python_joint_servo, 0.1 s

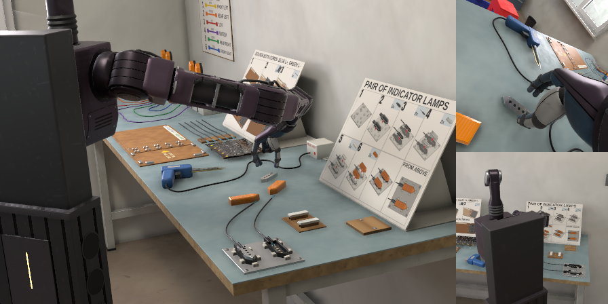R joints 59 53 -67 67 -69 71 100, 510 -274 46, 0 0 -100, 13 99 0, 43, tips 12 12 104, 20 67 105, 5 67 105, -9 34 56, -18 33 50. Torso joints 660. Base. Camera -1251 -1075 615, 85 45 -26, 44 -89 -7
arm.servo_j([1.030, 0.926, -1.167, 1.167, -1.202, 1.247, 1.739])
arm.gripper.move(0.043)
arm.move_thumb(0.012, 0.012, 0.104)
arm.move_index(0.020, 0.067, 0.105)
arm.move_middle(0.005, 0.067, 0.105)
arm.move_ring(-0.009, 0.034, 0.056)
arm.move_little(-0.018, 0.033, 0.050)
torso.move(0.660)
base.move(0.000, 0.000, 0.000)

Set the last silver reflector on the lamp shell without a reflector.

arm.servo_j([1.028, 0.931, -1.167, 1.176, -1.202, 1.245, 1.742])
arm.move_thumb(0.013, 0.011, 0.105)
